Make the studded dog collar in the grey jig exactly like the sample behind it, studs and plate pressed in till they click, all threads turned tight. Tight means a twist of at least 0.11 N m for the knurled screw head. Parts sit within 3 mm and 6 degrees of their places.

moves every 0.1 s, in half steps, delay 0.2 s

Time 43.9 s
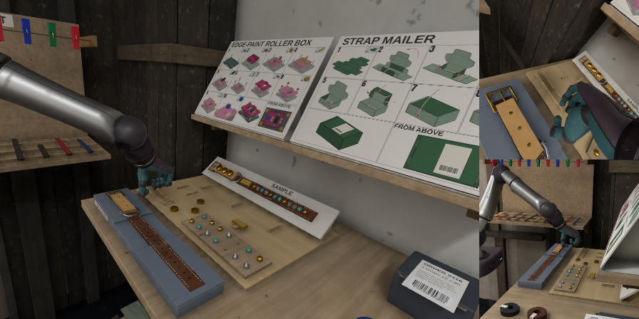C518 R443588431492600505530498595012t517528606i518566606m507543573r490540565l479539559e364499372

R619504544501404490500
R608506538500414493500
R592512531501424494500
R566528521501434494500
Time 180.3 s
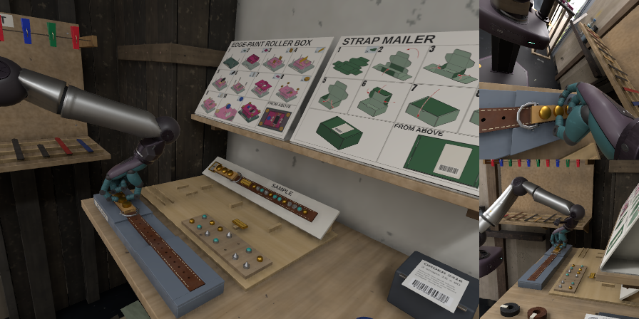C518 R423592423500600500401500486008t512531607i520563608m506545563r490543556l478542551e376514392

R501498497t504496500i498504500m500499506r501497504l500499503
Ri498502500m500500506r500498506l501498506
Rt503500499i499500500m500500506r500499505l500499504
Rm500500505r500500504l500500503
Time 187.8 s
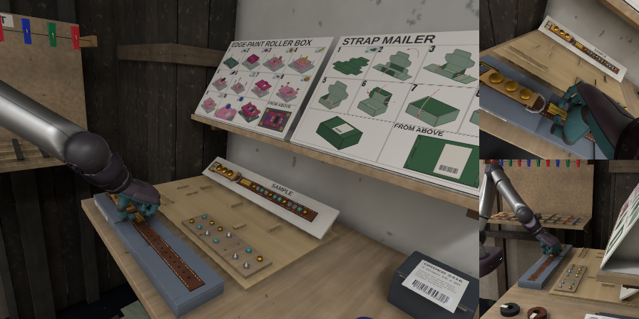C518 R442592401489599512575500566007t518531607i518561609m506544564r490543557l478541552e354497367

R501502497502500503500
R501506497505500504500
R502508496
R500508496
R501508497
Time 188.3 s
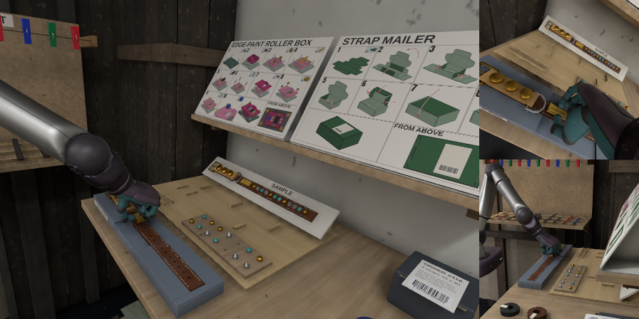C518 R442593401488598514575500566007t518531607i518561609m506544564r490543557l478541552e355497367

R501508497
hold
hold
hold
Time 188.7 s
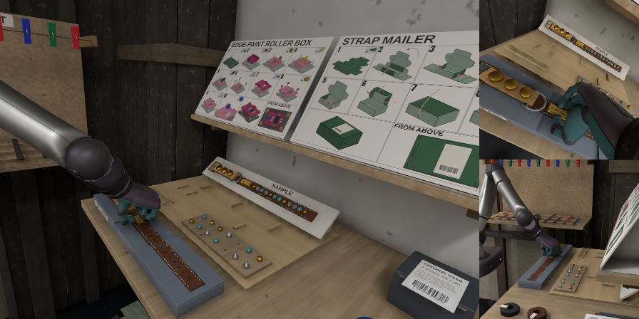C518 R442594401487598514575500566007t518531607i518561609m506544564r490543557l478541552e356497367

R499504498t501515493i503486492m500501499r500500499l500501499
R498508497t501517491i503483490
R498512497t501518491i503483489
R496518498
R496522498
R496526498
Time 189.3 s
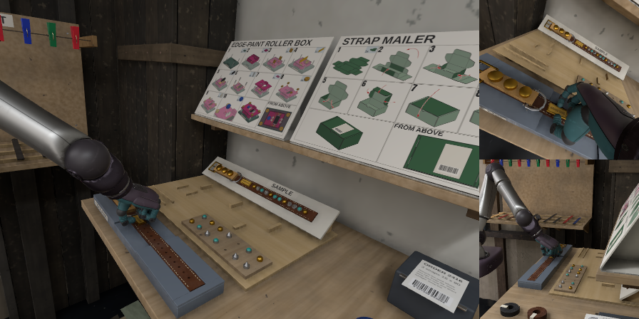C518 R442595401488598515576500565007t519531606i521561608m506545563r490543556l478542551e356497367

R496526498
R496524498498500501500
hold
hold
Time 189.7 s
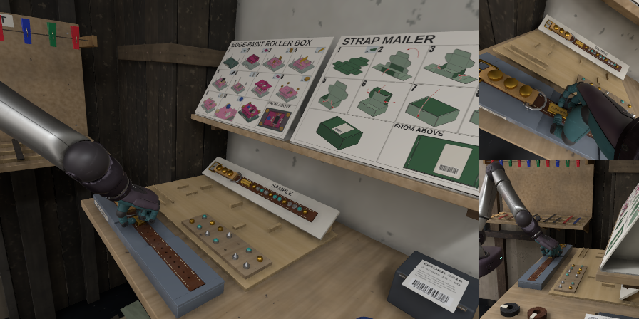C518 R442595401488598515576499565007t518531605i521562607m506545563r490543556l478542551e357497367

R499510498t501513495i500485494
R500500500t500504499i499495499
R500496500t500499500i500501500
R502494499t501496500i502503500
R503484498500502500500i501503500
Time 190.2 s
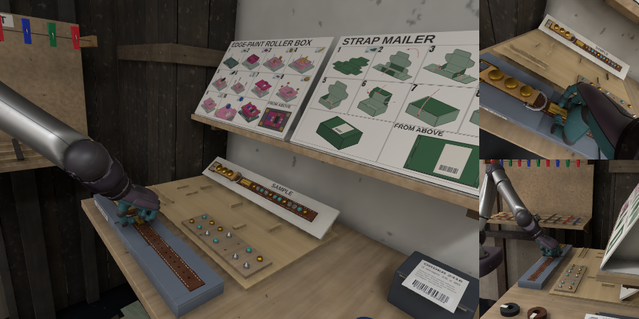C518 R442595401488598514576500566007t517531605i519562607m506545563r490543556l478542551e357497367

R511474495500504500500t500498500i500503500m500500501r500500501
R528472489499506498500i498502500m500499505r500498503l500500503
R550476482496508498500t499500501i497500500m500498511r500498510l501497509
R581484471493512497500t499503500i498496499m500499509r500498508l501497507
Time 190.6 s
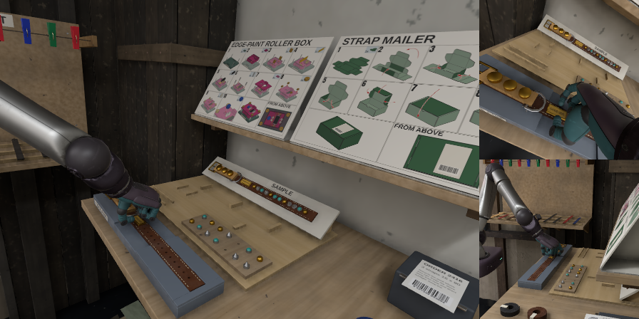C518 R442593401488598514576500565013t518528605i520565607m506545563r490543556l478542551e355497367

R603492464493514497500t500500501i499500500m500500506r500500506l501498505
R619496459492516495500t500505499i500496499m500500501r499500500l501500500
R624500456494518494500t500500501i500501501m500500501r500500501l500500501
R624500456494518494500
